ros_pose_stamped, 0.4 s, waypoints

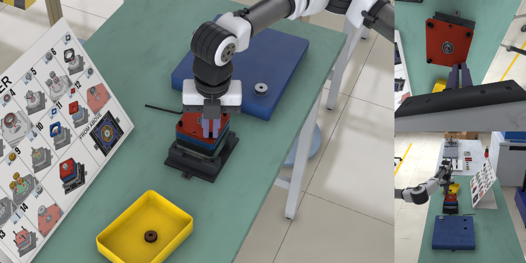R 668 278 121, 0 0 -100, -82 -57 0, 8. Camera 203 979 1024, 39 -55 -73, -81 -59 1
pose: {position: {x: 0.6684, y: 0.2777, z: 0.1210}, orientation: {x: -0.887, y: 0.463, z: 0.002, w: 0.001}}
gripper: {position: 0.0076}

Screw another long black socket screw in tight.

pose: {position: {x: 0.6679, y: 0.2785, z: 0.1211}, orientation: {x: -0.614, y: 0.789, z: 0.002, w: 0.003}}
gripper: {position: 0.0000}
